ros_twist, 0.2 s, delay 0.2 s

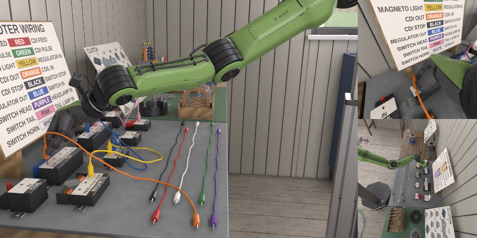R 475 -743 83, 51 -31 -80, -51 -86 1, 0, tips 14 37 123, 16 59 125, 6 44 65, -10 42 58. Base. Camera 999 -177 358, -87 -40 -28, -42 91 0

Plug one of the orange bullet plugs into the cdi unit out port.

twist: {linear: {x: 0.000, y: 0.000, z: -0.002}, angular: {x: 0.00, y: 0.00, z: 0.02}}
gripper: {position: 0.000}
thumb: {thumb_x: 0.000, thumb_y: 0.000, thumb_z: 0.000}
index: {index_x: 0.000, index_y: 0.000, index_z: 0.000}
middle: {middle_x: 0.000, middle_y: 0.000, middle_z: 0.000}
ring: {ring_x: 0.000, ring_y: 0.000, ring_z: 0.000}
cmd_vel: {linear: {x: 0.000, y: 0.000}, angular: {z: 0.00}}
